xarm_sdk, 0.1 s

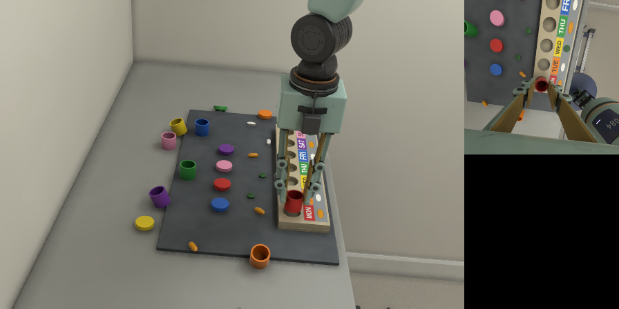R 520 40 87, 1 0 -100, -83 -55 -1, 36. Base. Camera 103 904 766, 47 -70 -54, -80 -59 7
arm.set_servo_cartesian([520.4, 39.9, 86.8, -179.6, -0.1, -56.5])
arm.set_gripper_position(173)
base.move(0.0, 0.0, 0.0)

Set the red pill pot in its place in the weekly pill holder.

arm.set_servo_cartesian([520.4, 39.9, 81.8, -180.1, 0.1, -56.5])
arm.set_gripper_position(132)
base.move(0.1, 0.0, 0.0)
